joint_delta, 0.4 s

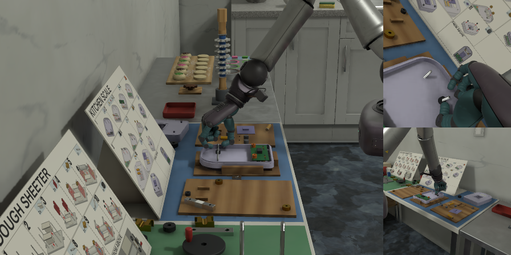R joints 22 43 37 111 -110 -1 68, 534 148 35, 3 3 -100, 74 67 5, 14, tips 17 26 107, 17 67 108, 6 43 74, -10 41 65, -21 39 59. Torso joints 638. Base. Camera 60 1636 641, 33 -89 -33, -94 -34 -2

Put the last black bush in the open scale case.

R214431310462574496652499t500501500i500501499m500500500r500500501l500500500
